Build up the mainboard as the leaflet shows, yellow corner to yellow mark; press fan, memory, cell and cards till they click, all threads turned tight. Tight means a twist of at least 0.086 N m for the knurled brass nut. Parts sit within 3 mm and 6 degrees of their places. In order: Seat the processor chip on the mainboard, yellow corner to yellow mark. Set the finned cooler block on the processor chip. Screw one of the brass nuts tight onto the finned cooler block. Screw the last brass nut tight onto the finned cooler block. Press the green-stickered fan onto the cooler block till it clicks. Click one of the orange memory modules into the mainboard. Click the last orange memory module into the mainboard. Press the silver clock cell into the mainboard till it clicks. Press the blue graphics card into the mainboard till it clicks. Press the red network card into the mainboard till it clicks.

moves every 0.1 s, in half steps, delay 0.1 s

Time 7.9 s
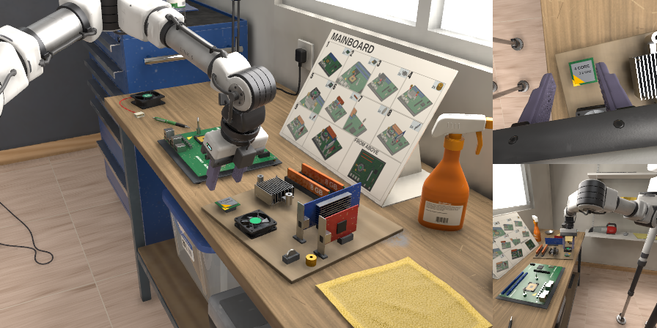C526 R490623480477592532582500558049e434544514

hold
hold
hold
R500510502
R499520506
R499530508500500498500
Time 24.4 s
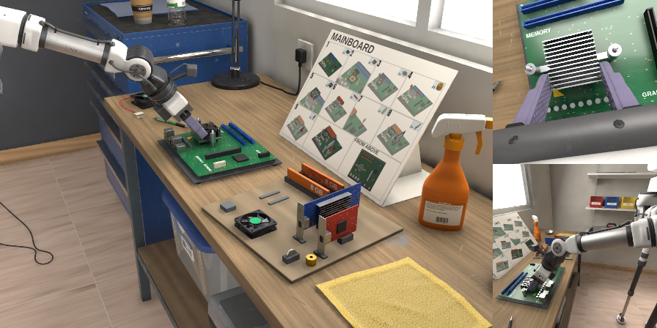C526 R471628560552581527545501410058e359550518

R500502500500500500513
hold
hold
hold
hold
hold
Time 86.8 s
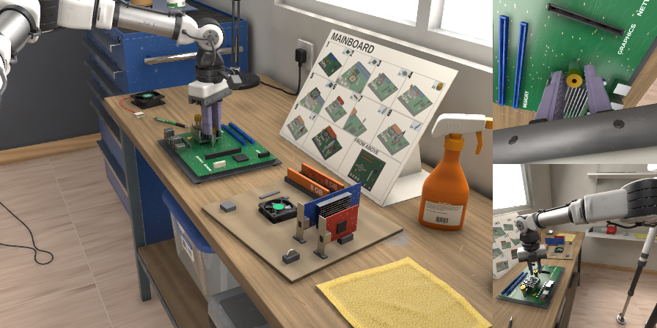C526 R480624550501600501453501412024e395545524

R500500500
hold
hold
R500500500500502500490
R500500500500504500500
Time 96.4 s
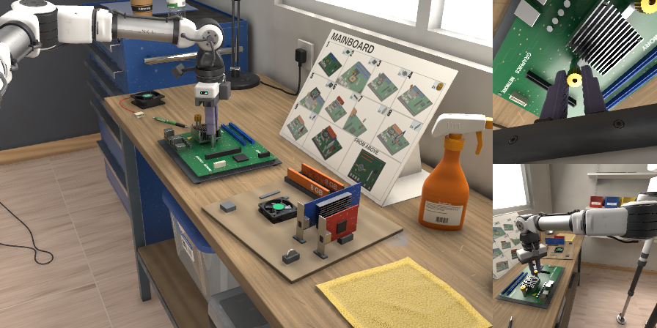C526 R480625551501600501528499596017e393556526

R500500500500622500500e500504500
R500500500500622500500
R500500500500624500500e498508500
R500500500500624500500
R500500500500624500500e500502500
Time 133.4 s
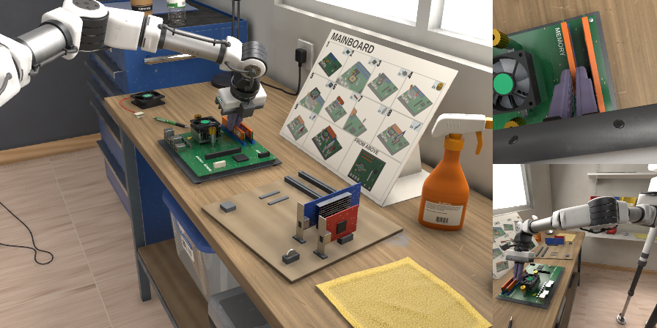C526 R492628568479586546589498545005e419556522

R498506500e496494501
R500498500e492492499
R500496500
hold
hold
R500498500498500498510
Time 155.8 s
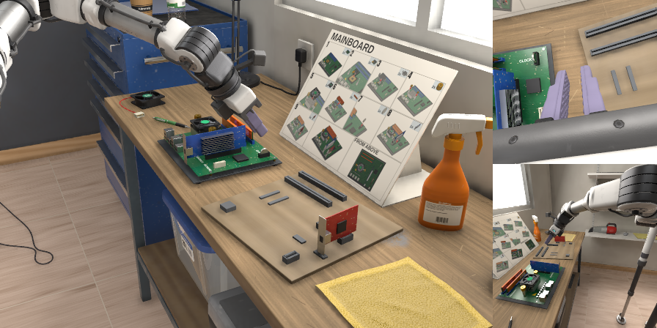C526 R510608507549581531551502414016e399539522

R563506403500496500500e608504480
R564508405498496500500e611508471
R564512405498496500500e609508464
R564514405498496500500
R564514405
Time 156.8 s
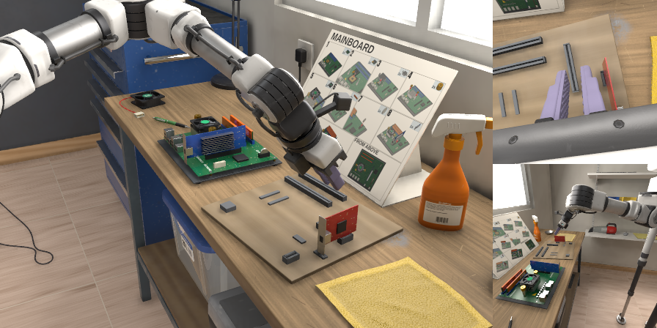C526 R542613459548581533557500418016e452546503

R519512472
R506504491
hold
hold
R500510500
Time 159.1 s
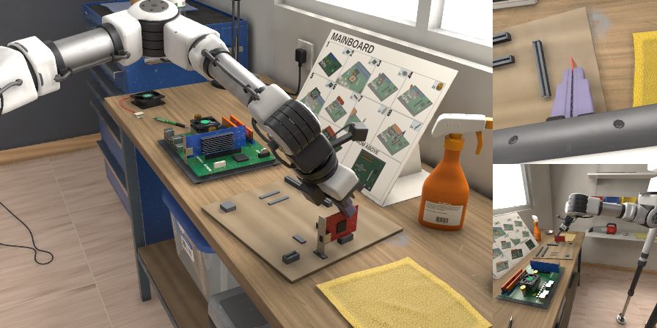C526 R547622452548582532557499418000e459553498

R490466510498504498500
R480464522498504498500e468472524
R468464538500504498500
R460468548500506498500
R452474558
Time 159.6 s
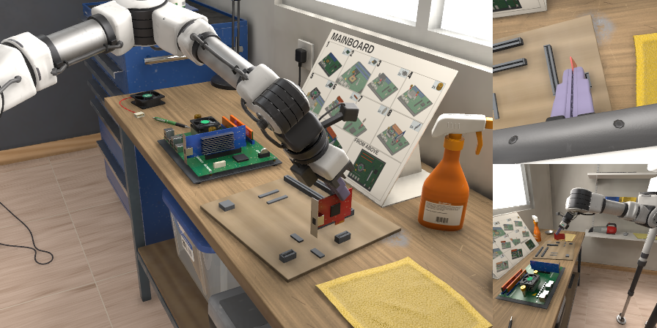C526 R543615456550581530555497416000e452547503

R445476565500504500500
R438478574500504502500e409476549
R433482579500504502500e402474544
R430486582500504502500
R428490584
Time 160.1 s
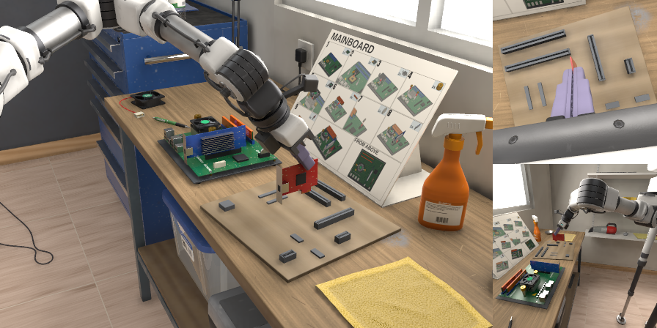C526 R528609474551581528551497414000e431542515

R426494587500504502500
R426498587e386490521
R428502584502504502500
R430506582
R433510579500504500500
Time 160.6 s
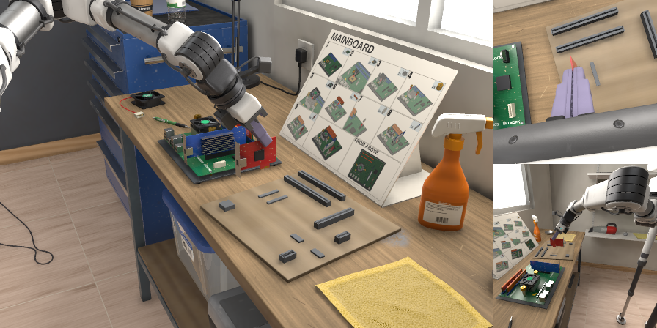C526 R509607496551582527548499412000e402539522

R437512577
R442516570500502502500
R446518563502502502500e431500490
R455520555502502502500
R460520548
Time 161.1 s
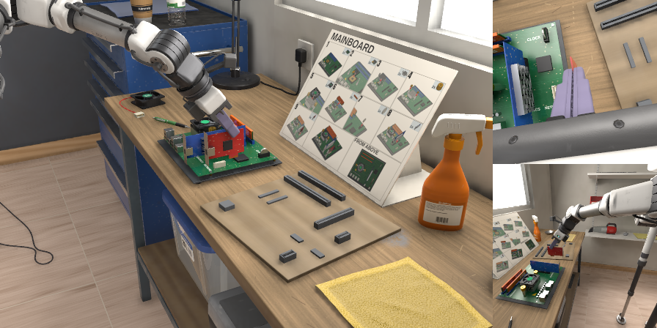C526 R493611515551582526546500411000e378541521

R470522538500502500500
R477520529
R486514515
hold
hold
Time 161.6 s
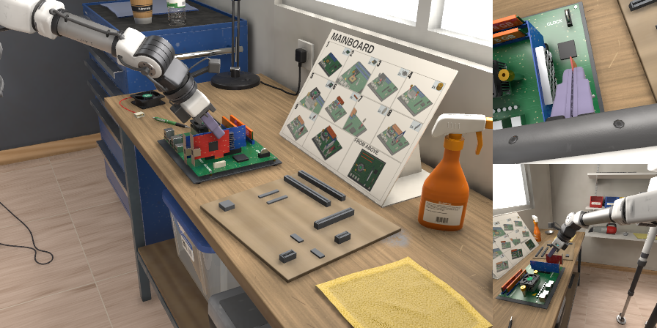C526 R486616524551582526545500411000e369543520

hold
R502506500
R502512500
R500516500
R500516500
R500516500
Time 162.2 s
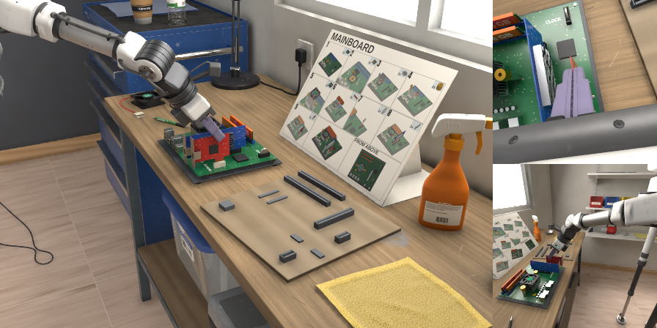C526 R486618524551582526545501411000e370545520

R500514500
R500514500
R498518500
R500524500
R500530500498500502500
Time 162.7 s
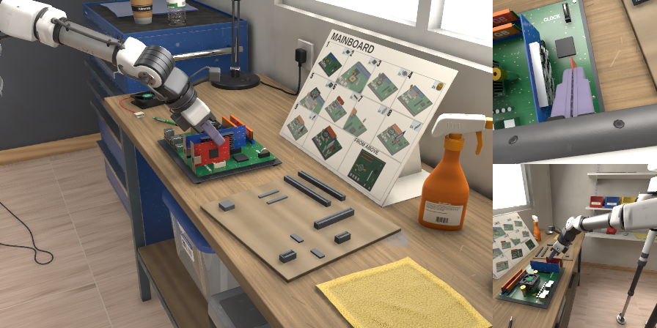C526 R486620524552581527545501411000e370547521

R500532500
R500534502
hold
hold
hold
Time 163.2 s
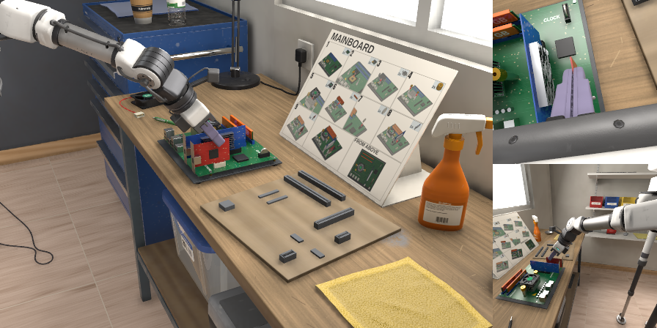C526 R486621524553581527544501410000e370548521

R500524500
R500514500
R500506500
R498498500
R500496500
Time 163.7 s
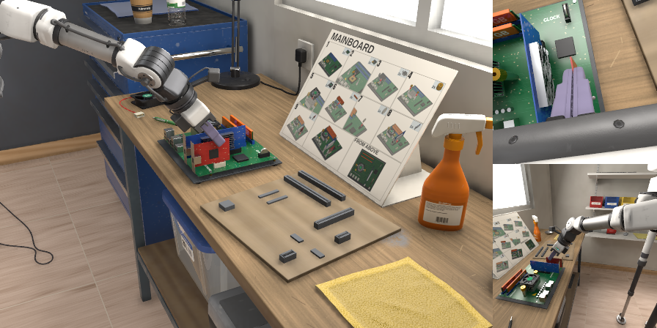C526 R486621524552581527545500411000e370547521

hold
hold
R500498500498500502516
R498500500
hold
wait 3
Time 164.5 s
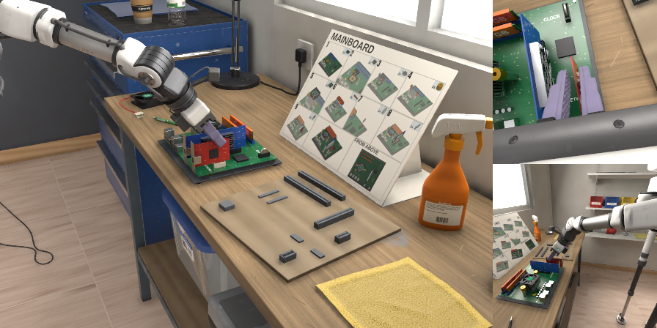C526 R486620524552581526545500410013e369547521

hold
hold
R497478496500500502534
R495454493
R490432490500500500500
R488422488
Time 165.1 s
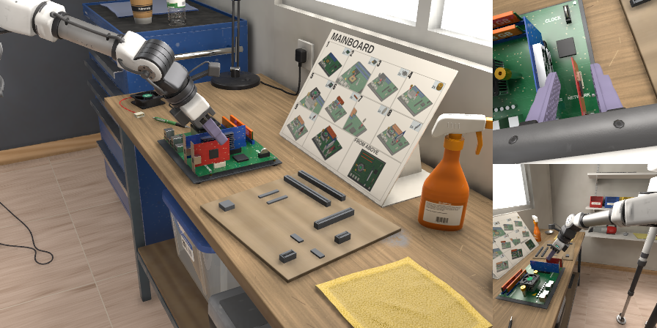C526 R485616523551582526545501411045e369543520

R488418488e474474482
R490422488e475488486
R490436490
R492452491
R495474495
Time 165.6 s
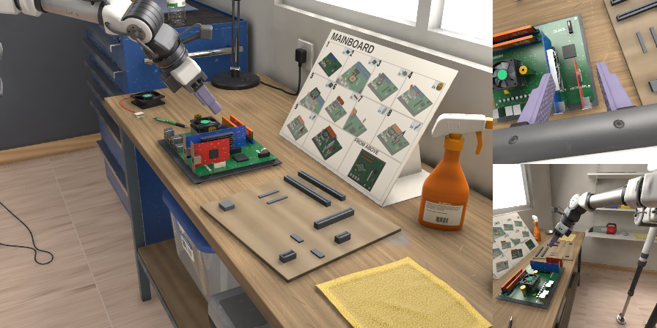C526 R482597520551582526545500411050e363536515

hold
hold
hold
hold
hold
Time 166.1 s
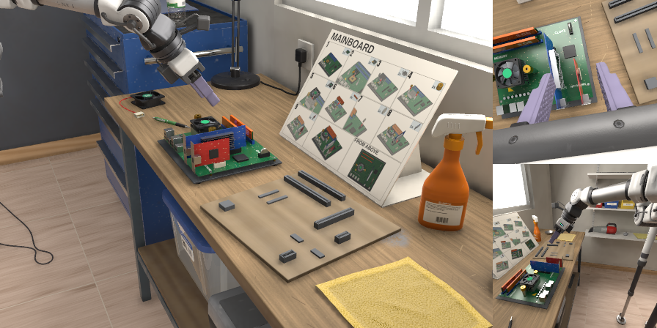C526 R482593519551582526545501410050e362534515

hold
hold
hold
hold
hold
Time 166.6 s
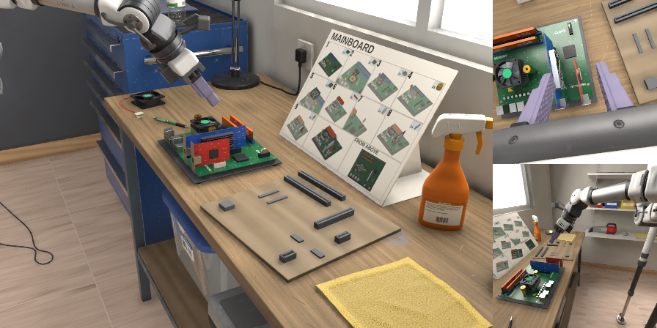C526 R482593519551582526545500410050e362534515

done
